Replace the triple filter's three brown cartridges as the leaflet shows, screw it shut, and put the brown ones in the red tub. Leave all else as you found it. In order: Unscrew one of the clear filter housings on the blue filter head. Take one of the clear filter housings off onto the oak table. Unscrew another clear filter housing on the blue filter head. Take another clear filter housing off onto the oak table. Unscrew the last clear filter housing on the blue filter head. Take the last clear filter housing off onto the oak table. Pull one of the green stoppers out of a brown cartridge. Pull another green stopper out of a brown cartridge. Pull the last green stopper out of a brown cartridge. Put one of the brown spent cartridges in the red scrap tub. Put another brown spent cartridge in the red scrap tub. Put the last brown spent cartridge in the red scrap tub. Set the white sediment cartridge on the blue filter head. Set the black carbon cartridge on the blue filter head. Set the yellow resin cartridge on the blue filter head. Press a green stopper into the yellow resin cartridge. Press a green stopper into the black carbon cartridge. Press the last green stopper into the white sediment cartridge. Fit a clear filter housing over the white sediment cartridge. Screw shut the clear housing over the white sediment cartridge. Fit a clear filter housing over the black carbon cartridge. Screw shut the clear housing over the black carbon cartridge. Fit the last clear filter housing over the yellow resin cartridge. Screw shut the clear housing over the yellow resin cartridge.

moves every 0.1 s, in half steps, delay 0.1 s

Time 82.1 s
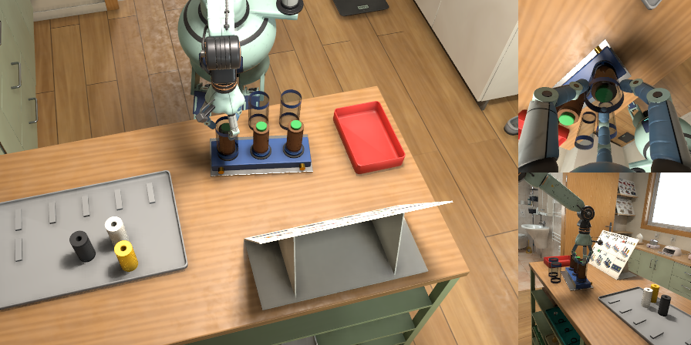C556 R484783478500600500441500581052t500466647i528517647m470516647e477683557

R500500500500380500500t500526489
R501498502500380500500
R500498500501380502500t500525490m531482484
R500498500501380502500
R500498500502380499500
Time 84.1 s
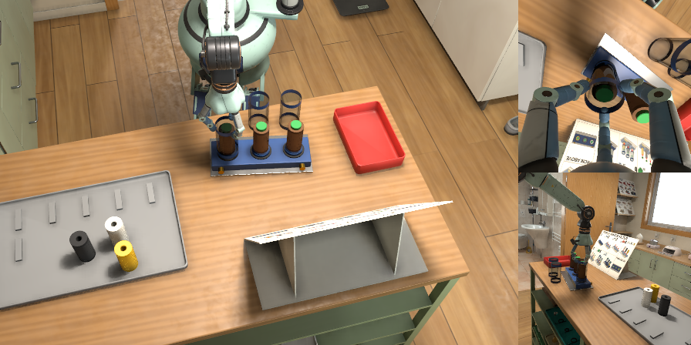C556 R484782478500600500592500538051t500467646i529517647m471516647e477683557

R501498502500382500500
R500498500500380500500
R500498500500390500500
R501498502500430500500
hold
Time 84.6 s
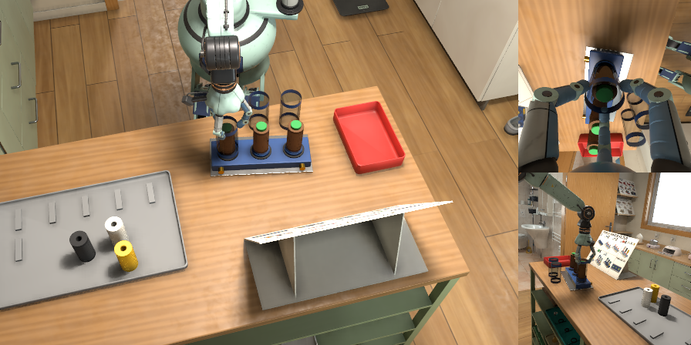C556 R484782478500600500514500599051t500467646i529517647m471516647e477683557

R501500502500496500500
hold
Rt500519493i476486489m525487489
Rt500507498i491495497m509495497
R500498500500504500500t500499500i501500500m499500500
R500500500500512500500t500497500i503502500m497502500
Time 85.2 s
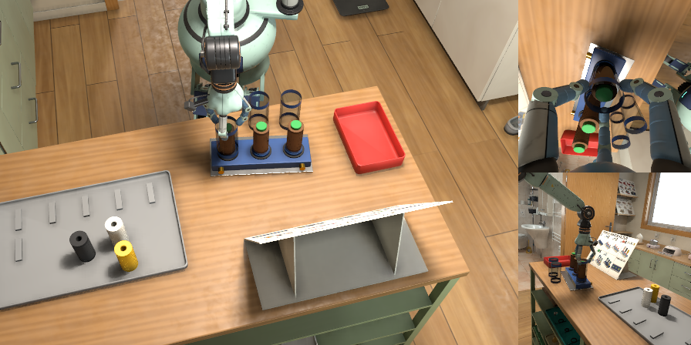C556 R484782478500600500510500599053t500465646i530517647m470517647e477683557

R500500500500526500500t500496500i504503500m496502500
R500500500500562500500t500495500i505504500m495503500
R500500500498596501500t500496500i503503500m497502500
R500500500498610501500t500498500i502501500
R500500500500612500500
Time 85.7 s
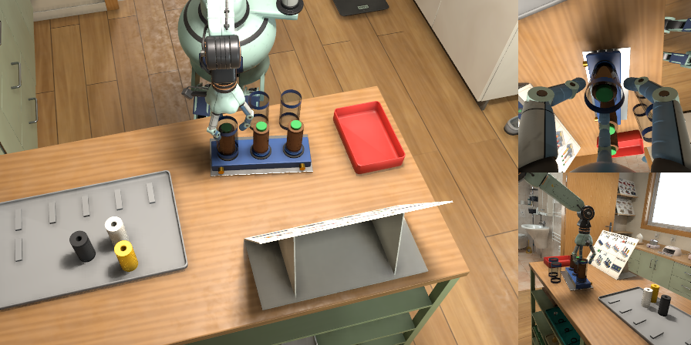C556 R484782478500600499569501573065t500460646i535521647m465520647e477683557

R500500500499612498500
R500500500499616498500
R500502500500616500500
R500504500500608500500
R500512500500574500500
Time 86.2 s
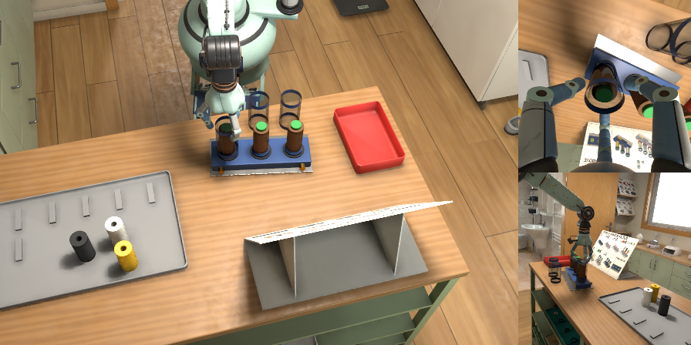C556 R484783478500600500597500477065t500460646i535520647m465520647e477683557

R500516500500538500500
R500512500500514500500
hold
hold
hold
Rt500512500i489494500m511494500
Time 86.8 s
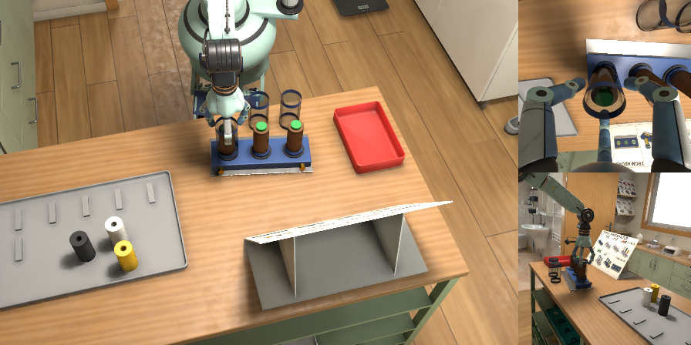C556 R484785478499600500592500460065t500460646i535520647m465520647e477684556

R500500500500496500500
R500500500502486499500t500512500i489494500m511494500
R500500500502472499500t500504499i495497498m506496498
R500502500500438500500t500514495i483489492m519489492
R500502500500402500500t500523490i472483485m530483484
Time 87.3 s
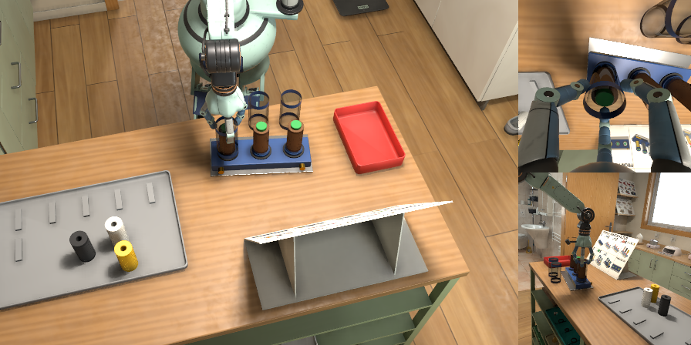C556 R484785479500600500599500485052t500466647i529517647m470517647e477684556

R500500500500386500500t500527488i469481482m533481481
R500500500500384500500i470482483m533482482
R500498500500380500500m532481483
R500498500500380500500t500525489
R500496500500382500500
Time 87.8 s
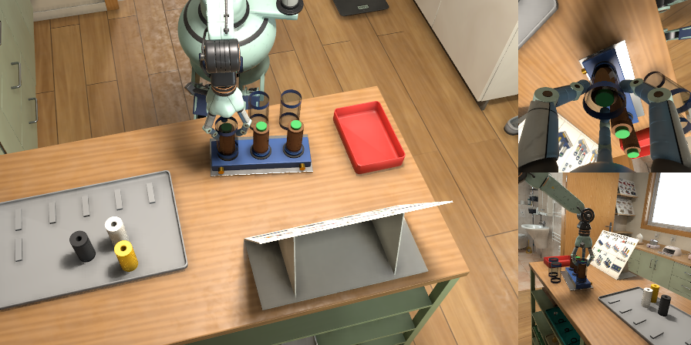C556 R484785478500600500558500581051t500467646i528516646m471518647e477684556

R501492502500390500500
R500494500500430500500
R500498500500474500500
hold
hold
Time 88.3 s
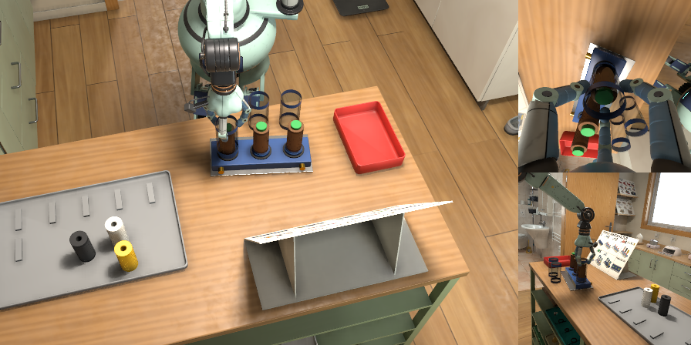C556 R484784479500600500509500600051t500467646i528516646m471518647e477683557

R500468500
R500434500
R501404502
R499388503501504502500
R499382504501528502500
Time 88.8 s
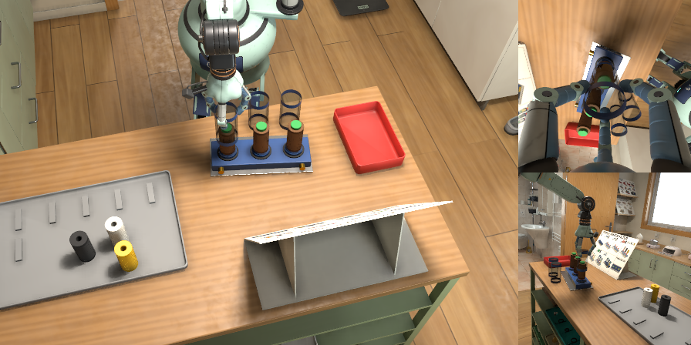C556 R484765479500600499511501599051t500467646i528516646m471518647e477680563

R501390508502552499500
R498418526502560499500
R496456544500560500500i469483484m531480483
R497506565500568500500
R496548575500580500500
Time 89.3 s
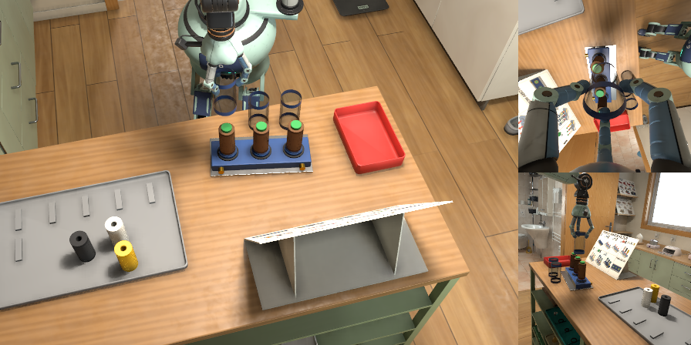C556 R483749488500600500561500579051t500467646i528517646m471517647e476674574

R495578578500590500500
R495590572502592499500
R496600563501594497500
R497606552500594500500
R498610537500594500500
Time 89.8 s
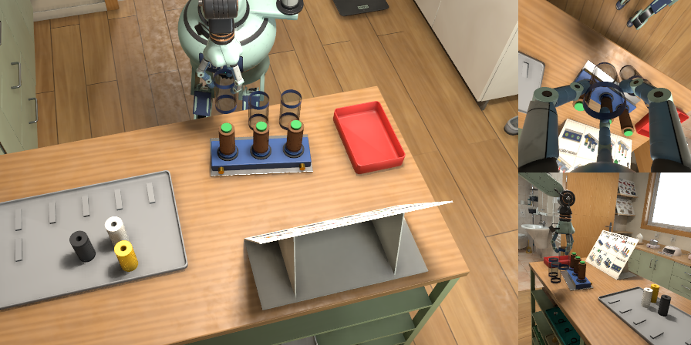C556 R482774506500600500600500504051t500467646i528517646m471517647e475671583

R499606517500588500500
R500586506500562500500
R499564503500536500500
R498540501500516500500
R500524500
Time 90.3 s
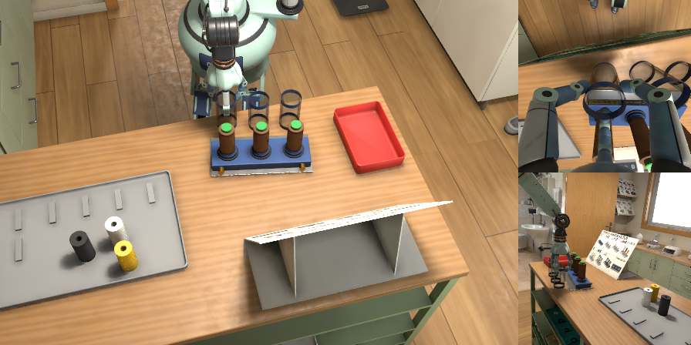C556 R482795509500600500590500456051t500467646i528517646m471517647e476675573

R500510500
hold
hold
R500500500
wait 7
Rt500518494i478487490m523485490
R500502500t500505499i493496498m507495498
Rt500499500i501501500m499501500
Rt500497500i503502500m497502500
Rt500495500i505503500m496503500
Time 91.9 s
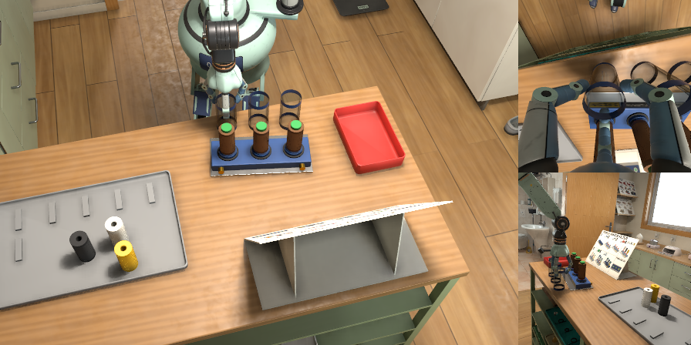C556 R482796509500600500590500456055t500465646i530518647m468518647e476675573

Rt500494500i506503500m496502500
Rt500496500i504502500
Rt500499500m499500500
hold
hold
R499492498
